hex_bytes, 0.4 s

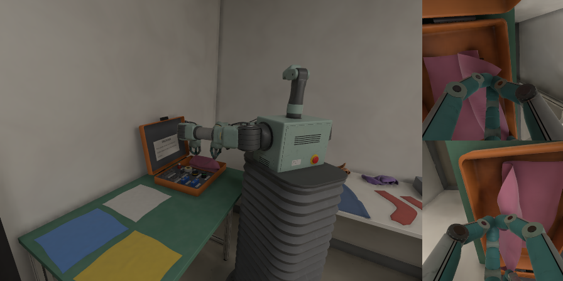R 47 522 1342, -8 97 22, -88 3 -48, 0, tips 0 -5 148, 9 7 147, -6 4 148. L -97 510 1385, 4 89 45, 3 -45 89, 0, tips 0 4 147, 8 -3 148, -7 -4 149. Base. Camera 622, 1 28 96, 100 -4 0

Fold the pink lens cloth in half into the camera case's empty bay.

7447227968037F58C2FAB80080080080080080080080080077798F7D178D7E17F0F44800800800800800800800800800800800800
